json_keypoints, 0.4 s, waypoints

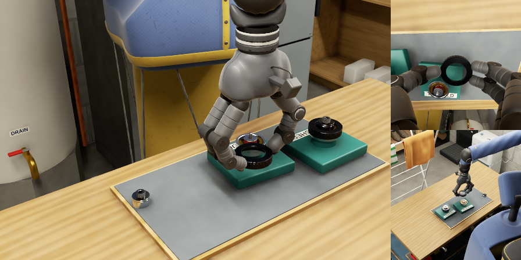R 704 -59 83, 1 1 -100, 26 -97 0, 52, tips 0 -38 164, 15 36 164, -15 36 165. Camera 1311 -288 494, -85 19 -49, 23 97 -3
{"arm": {"points": [702.5, -60.1, 203.2, 694.3, -24.6, 83.4, 713.1, -93.9, 83.1], "thumb": [0.0, -38.3, 163.7], "index": [15.2, 35.9, 164.3], "middle": [-15.2, 36.0, 164.6]}}

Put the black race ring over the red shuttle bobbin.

{"arm": {"points": [636.9, -38.6, 217.2, 629.6, -10.2, 97.4, 644.5, -65.2, 97.0], "thumb": [0.0, -34.1, 163.3], "index": [15.2, 32.2, 163.2], "middle": [-15.2, 33.1, 163.3]}}
